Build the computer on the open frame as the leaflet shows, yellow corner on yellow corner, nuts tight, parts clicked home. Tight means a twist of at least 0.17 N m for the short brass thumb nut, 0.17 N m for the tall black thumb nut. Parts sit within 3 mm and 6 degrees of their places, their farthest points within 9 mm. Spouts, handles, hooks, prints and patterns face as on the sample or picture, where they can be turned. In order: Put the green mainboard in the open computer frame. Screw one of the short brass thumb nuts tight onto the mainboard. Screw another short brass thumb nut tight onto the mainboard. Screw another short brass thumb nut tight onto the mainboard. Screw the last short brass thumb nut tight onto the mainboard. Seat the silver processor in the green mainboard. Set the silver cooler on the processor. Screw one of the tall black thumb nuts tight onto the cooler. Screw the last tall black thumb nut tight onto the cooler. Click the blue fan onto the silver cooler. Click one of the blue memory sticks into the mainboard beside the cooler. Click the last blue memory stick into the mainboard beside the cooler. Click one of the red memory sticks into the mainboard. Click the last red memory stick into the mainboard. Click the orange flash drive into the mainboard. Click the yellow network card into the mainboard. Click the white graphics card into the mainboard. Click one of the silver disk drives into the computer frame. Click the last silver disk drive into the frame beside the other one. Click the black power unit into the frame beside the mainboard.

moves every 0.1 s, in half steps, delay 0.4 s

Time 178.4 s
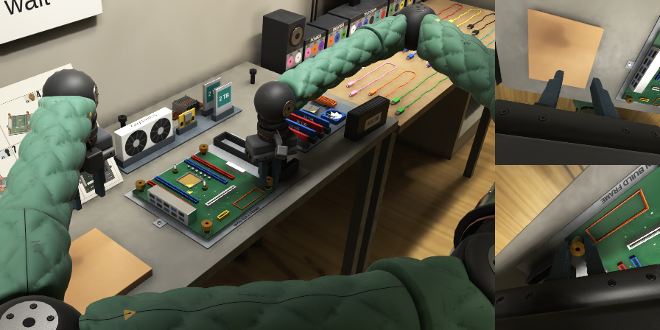C535 R515703515500600500405500469021e612633595 L427669453501600500565499576043e451616328

R506498502500606500500
R506498502500606500500e494510498
R508498502500606500500
R508498502500606500500
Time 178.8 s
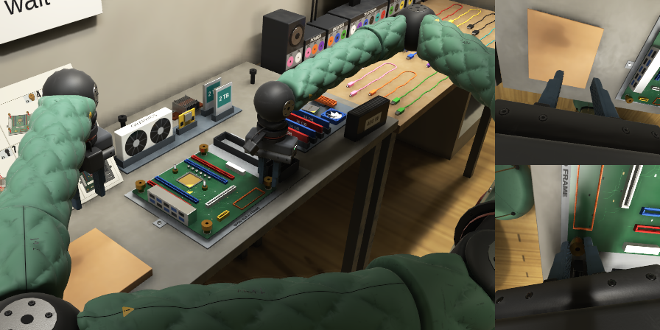C535 R515703515500600500412500547021e612634595 L427669453501600500565499576043e451615328

R508498500500604500500e492506498
R508498500500606500500e494502498
R508498500498606500500e498510500
R508498500498604500500e496516498
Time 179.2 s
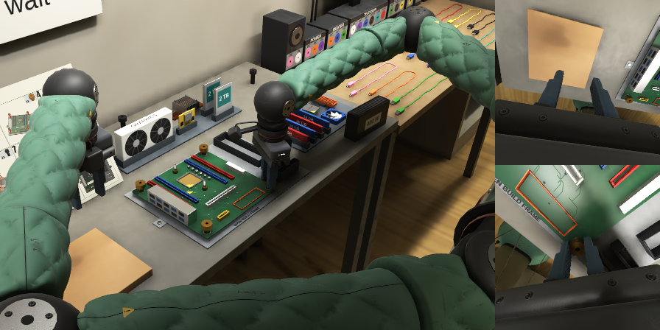C535 R515703515499600500473500596021e612635595 L427669453501600500565499576043e451616328

R508498500498606500500e492512496
R508498498498608500500e494508498
R508498498498608500500
R506498498498604500500
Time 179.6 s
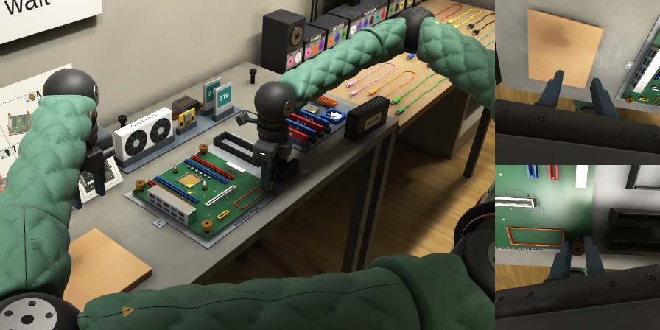C535 R515703515499600500550500587021e612636595 L427669453501600500565500576043e451615328

R506498498498606500500
R506498498498602500500e498514500
R506498498498588502500
R506498498498568502500e500508500
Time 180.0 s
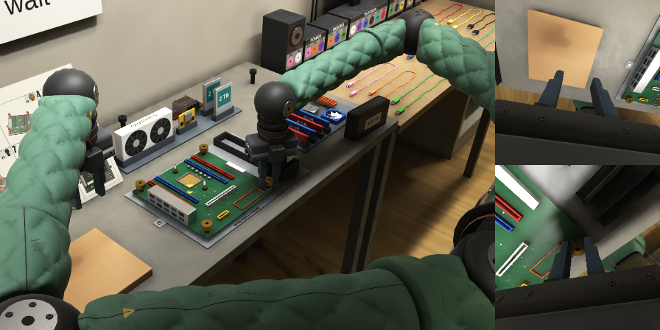C535 R515703515500600501597500523021e612637595 L427669453501600500565499576043e451616328

R506498498498534500500
R506498498498510500500
hold
hold
